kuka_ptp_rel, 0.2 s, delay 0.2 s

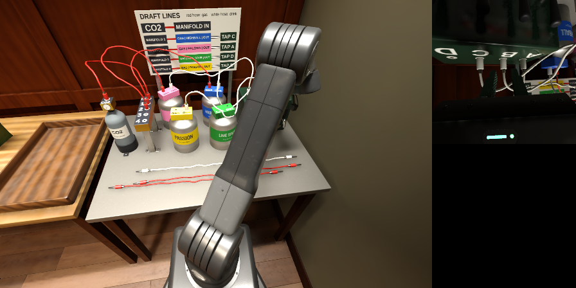R joints 35 47 57 60 57 -88, 711 -292 249, 76 36 -54, -44 90 -2, 26. Torso joints 403. Base. Head -2 45. Camera -87 -5 697, 71 -3 -71, -4 -100 0

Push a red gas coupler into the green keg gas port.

PTP_REL {A1 -0.53, A2 -1.81, A3 1.98, A4 -7.10, A5 -0.04, A6 -1.30}
GRIP(20.3)
